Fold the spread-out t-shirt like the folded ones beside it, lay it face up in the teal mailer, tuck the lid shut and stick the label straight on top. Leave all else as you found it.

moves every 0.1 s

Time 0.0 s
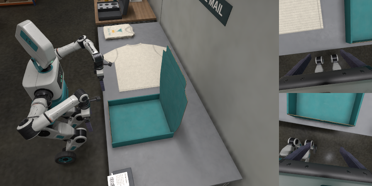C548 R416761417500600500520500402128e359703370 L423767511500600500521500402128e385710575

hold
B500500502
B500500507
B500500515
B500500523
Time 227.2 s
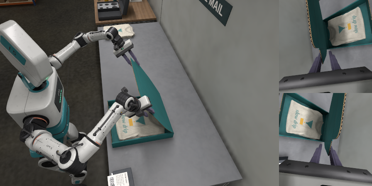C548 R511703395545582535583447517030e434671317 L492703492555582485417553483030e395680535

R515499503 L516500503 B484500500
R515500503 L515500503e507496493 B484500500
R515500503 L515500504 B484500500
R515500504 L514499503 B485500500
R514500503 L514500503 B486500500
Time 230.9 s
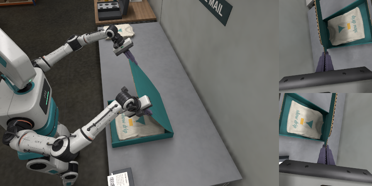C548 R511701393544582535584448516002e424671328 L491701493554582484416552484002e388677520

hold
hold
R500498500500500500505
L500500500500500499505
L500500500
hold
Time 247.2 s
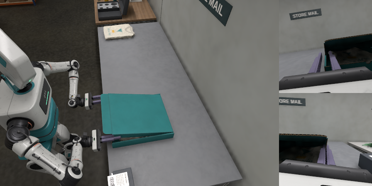C548 R467766394599495516516512402002e415731321 L439767476598494517517502401030e366734529

L493499516515508498500
L494499520516509498500
L494499520517509498525
L496498515517509498500e476482517
L499498509517509498500e475487514
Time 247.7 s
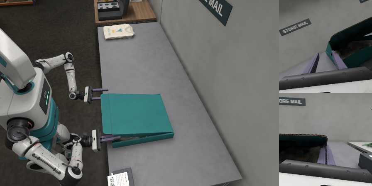C548 R467766394599495516516512402002e415731321 L436766485599488497501533405055e354724540

L501498505517509498500
L503496503517509498500
L505494503516509498500
L507494503516508498500e485488507
L508494502517508498500
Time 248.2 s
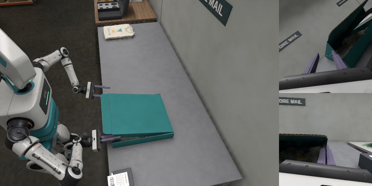C548 R467766394599495516516512402002e415731320 L439763487597489477488561422055e345717545

L507494502517509498500
L507495501517509498500
L506497500517509498518
L505499499516509498500
L504501499516509499500
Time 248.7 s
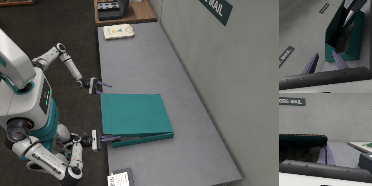C548 R467766394599495516516512402002e415731321 L442761487590496458480583448072e341710547

L503501496517509499500
L503502495517509498500
L503503494516509498500
L503503493516508498500
L503503493515507498500
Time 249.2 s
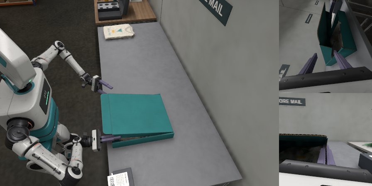C548 R467766394599495516516512402002e415731321 L444763484582508444477596481073e340706548

L502502493513507498500
L501502494510505499500
L501502496507503500500
L501501498503502500500
hold
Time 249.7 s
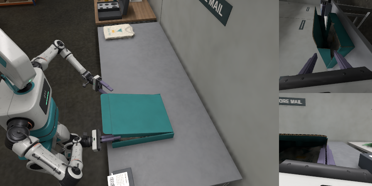C548 R467766394599495516516512402002e415731321 L444764481578515440478597496073e341704548

hold
hold
L503500498
L506501495
L510502492e515501497
L513503490e518503496
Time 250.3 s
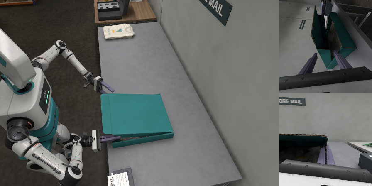C548 R467766394599495516516512402002e415731321 L447764479578515440478597495073e345704547

L515502488
L514503489
L511502492
L507502495
L504501497
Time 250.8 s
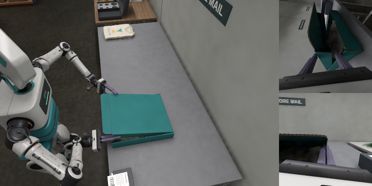C548 R467766394599495516516512402002e415731321 L453765474578515440478597495073e352706545

hold
hold
hold
L500500500500500500497
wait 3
L500500500500500500497
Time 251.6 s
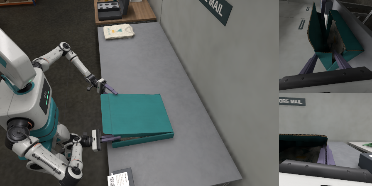C548 R467766394599495516516512402002e415731320 L453765474578515440478597496070e352707545

hold
L500500500500500500497
hold
L500500500500500500497
hold
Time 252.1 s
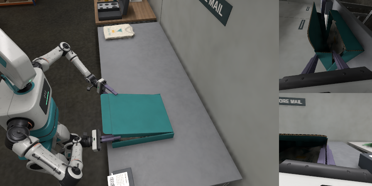C548 R467766394599495516516512402002e415731320 L453765474578515440478597496061e352707545

L500501500500500500497
hold
L500501501500500500497
hold
L500502501500500500497
hold
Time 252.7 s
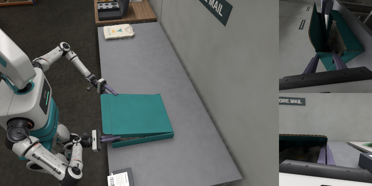C548 R467766394599495516516512402002e415731320 L454765474578514440478598495055e352707545

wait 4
R500500500500499502522
R500500500499499502500
R500500499498499501500
R500501499498499501500
hold
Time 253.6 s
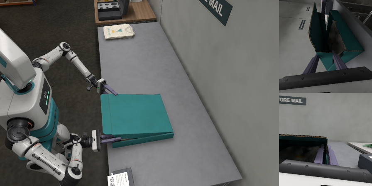C548 R467766394599496516517510402024e415730320 L453765474578514440478598495055e352707545

R499501500499499501500
hold
R500500500499500500500
L500500500
R500500500
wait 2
R500501500
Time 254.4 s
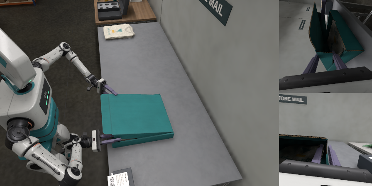C548 R467766393598496517517508402024e415730319 L453765474578514440478598495055e352707545

hold
hold
hold
R491501498
R482501496499500500500e489510492
R475501494e485513489
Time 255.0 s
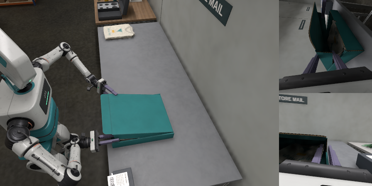C548 R463767393598497517517508402024e413732318 L453765474578514440478598495055e352707545

R472501493497499500500e483512487
R480501491493497500500e487502483
R492501487490495501500
R502502478487494503500
R506502471484493504516
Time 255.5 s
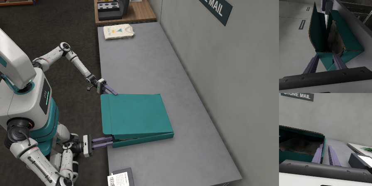C548 R455767385597503524524493403024e406729306 L453765474578514440478598495055e352707545

R505502476483493504500
R504501486484493504500
R505499494484493504500e486478480
R507497498483493504500e487480483
R510494500483493504500e491479487
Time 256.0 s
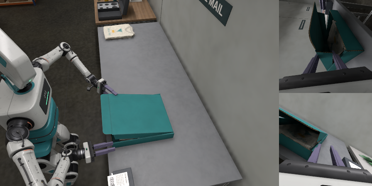C548 R458767378592519533538466414040e398714292 L453765474578514440478598495055e352707545

R512491502483493504500e494477489
R513489502483493505500
R513488502484493505500
R513487502484493504500
R512486501483493504500
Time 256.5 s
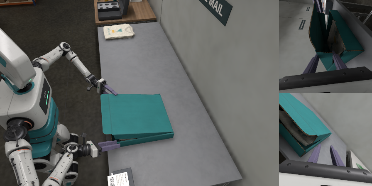C548 R465761379585538536552445435040e396702288 L453765474578514440478598495055e352707545

R510486501483492504500
R508486501483493505510
R504487500483493505500
R500488501484493505500
R496487504484493505500e511476509
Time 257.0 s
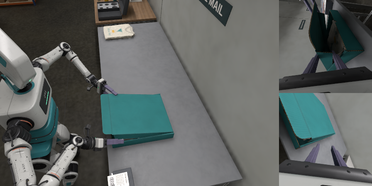C548 R469753380576556533565434463050e397693289 L453765474578514440478598495055e352707545

R493486509483493505500e517473514
R489484515483493505500
R485484520483493505500
R483485523483493505500
R483487525484493506500
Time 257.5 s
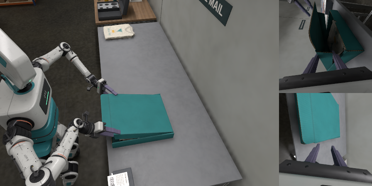C548 R462745389566572522574433494050e409677302 L453765474578514440478598495055e352707545

R484490526484493506500
R485494526485493505500e519469547
R486497528490496503500
R488499529496498501500
R489501531
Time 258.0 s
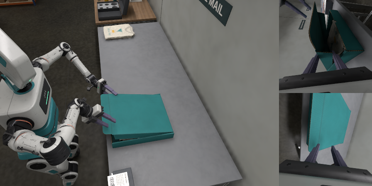C548 R454741404559580511578440516050e419663325 L453765474578514440478598495055e352707545

R489501534500500499500
R488500537
R487501539501500499500e507496542
R488502540501500499500e504497544
R489502541e502500545
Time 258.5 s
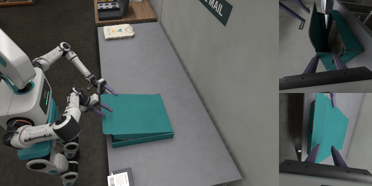C548 R447742424560579511577439515050e424661349 L453765474578515440478598495055e352707545

R489502539501500499500e500501542
R490503534501499499500
R493503526
R496502518
R498500510
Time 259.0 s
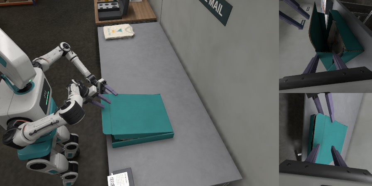C548 R443743441561578512577438515050e424663367 L453765474578515440478598495055e352707545

hold
hold
hold
R500502500
R499504500
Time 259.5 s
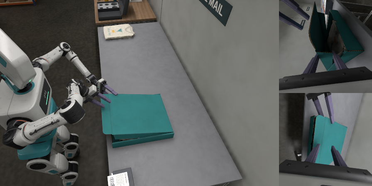C548 R443743442561578512577438515050e424663367 L453765474578515440478598495055e352707545

R498506500
R498508499
R499510499500500499500
R499511500500500497500
R499512500501500496500
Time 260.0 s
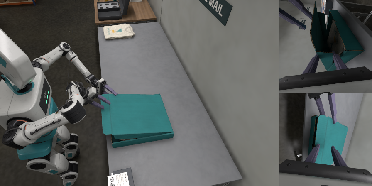C548 R442748442563577512575436515050e424665370 L453765474578515440478598495055e352707545

R501513500501500496500
R502514500501500496503
R504514500501500495503
R506514500501500495503
R508513501501501495497 L499496498499500502500
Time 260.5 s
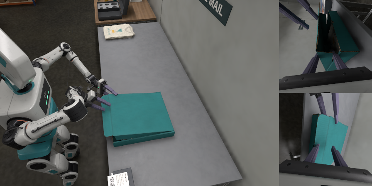C548 R442753442569571514570430514053e425669373 L454766475579514440479598496056e352707545

R510513501501501495500e499507511
R512512502501500494496 L499497497
R513509503501500495496
R514508503
R514506503501501499496
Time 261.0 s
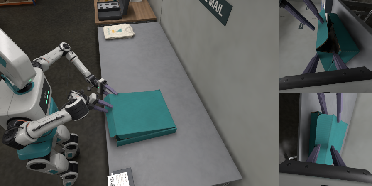C548 R446758442573567514565425514046e425672377 L454766475579514441479598496056e352707545

R513505503
R511503503501500499496
R508502503
R506501503501500499496
hold
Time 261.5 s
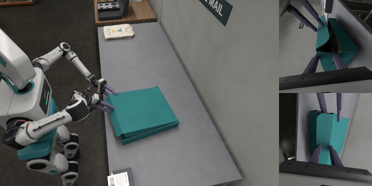C548 R449760443573567514565426514034e425673376 L454765475580514441480598495056e352707545

hold
hold
hold
hold
R501499501501500499506
R499497500
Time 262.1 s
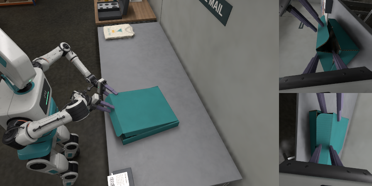C548 R449759442573567514565425514034e425673376 L454765475579514441479598495055e352707545

R497493499
R496490498500500500512
R496488499
R498486499500500501504
R500484500
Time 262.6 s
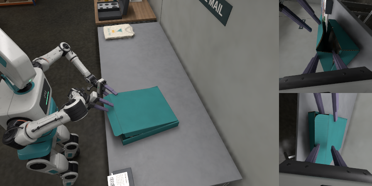C548 R448753442573567514566426515050e424669374 L454765474579514440479598495056e352707545

R501483500e496488496
R502482501
R503483502
R502485504
R499488506
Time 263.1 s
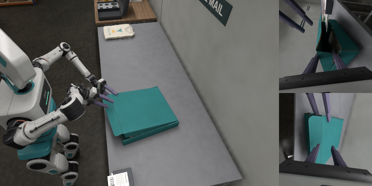C548 R448744443573567514566426514050e423664372 L454765474579514440479598495055e352707545

R498491509
R497494511
R498496511
R498497508
R499499504
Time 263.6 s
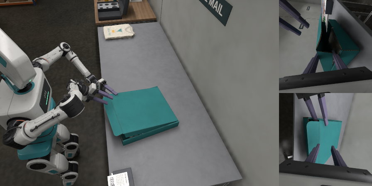C548 R447741448573567514566426515050e421663375 L454765474579514440479598495055e352707545

hold
hold
R500500500 L500501499501501501490
L500501499501501501490
L499500499501501501490
hold
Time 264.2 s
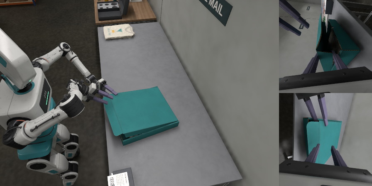C548 R447741448573567514566426515050e421663376 L454765474579514440479598495055e352707545

hold
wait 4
R499500501500500500503 L500501499501502501500
R498500503 L500502499
R497501505500500501500 L499502498501503501500
R496501506 L498502498501504501500
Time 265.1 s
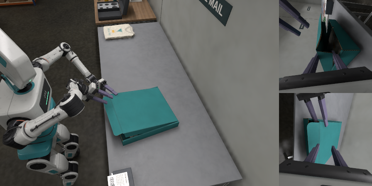C548 R446742449572568514566426515053e421663377 L454765474578513439479598494055e352707545

R495500508500500501500 L499503498501505501500
R494501509500500502500 L500503498501504501500
R494501509500500502500 L499503498501504501500
R494501509500500502500 L499503499502504501500
R493502510 L499502498502505501500
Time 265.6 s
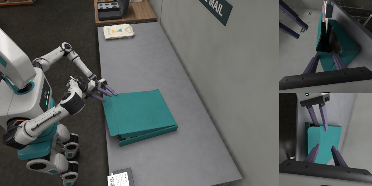C548 R443742454570570513568429515053e420665381 L453766474574512434479598494055e355706544

R494502510500500501500e495500511 L499503498502505501500
R494503510500500502500 L499503498502505501500e503499499
R494504510500500502500 L498503499502504501500
R493508510500500502500 L498504499501504501500
R493510510500500502500 L499503498502504501500
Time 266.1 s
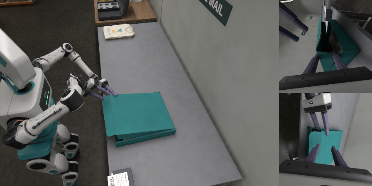C548 R440744460568572513571431515053e418666386 L453768473570511429479598495055e357707543

R493511509500500502500 L500503498502504501500
R495511508 L499503498502504501500
R496508507500500501500 L498503498502504501500
R497505505
R498503502
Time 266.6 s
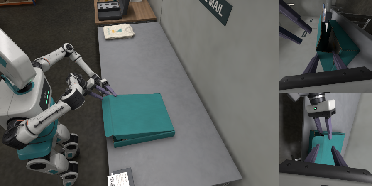C548 R437749464566574513572433515053e417670391 L453768473568511427480598495055e359707543

hold
hold
hold
R500502499
R500504499
R500505499500499500500
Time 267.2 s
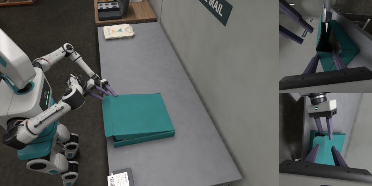C548 R437750464566574513572433514053e418670391 L453768473568511427480598495055e359707543

R499507499
R500509499501499499500
R500510500501499498500
R501510500500499497500
R502510500500500497500
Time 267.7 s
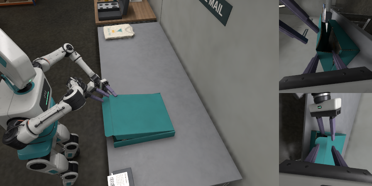C548 R437755463568572515570430516053e418673392 L453768473568511427480598495055e359707543

R504509500501500496500
R505509501501500496500e501510504
R507509501501500496500e503514502
R509509502501500496497e503515502
R510509502501500495500e502515503
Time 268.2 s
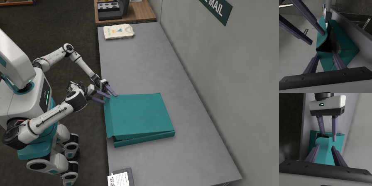C548 R439760464573567516565426514053e418679394 L453768473568510427480598495055e359707543

R511508502501500494500e502514502
R513507502502500494500e502516502
R515506502502500493500e502514501
R515504502501501494500e501514502
R514502502501501495500e501512501
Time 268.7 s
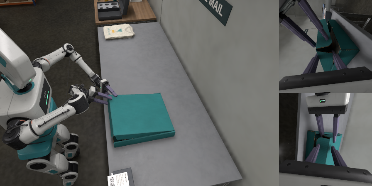C548 R443763465578560517558420513050e419686395 L453768473568510427480598496055e359707543

R512500501501500495500e503509497
R511500500501500496497e503509497
Re502506498
R507499500 L498501498501502502500
hold
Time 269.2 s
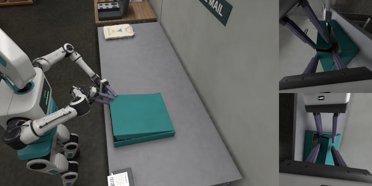C548 R445764466580557518556418513050e420689395 L453768473568510427480598496055e359707543

hold
hold
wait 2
R506499500501500498489e501504499
R507500500e502509498
R508501500500501498500e503510496
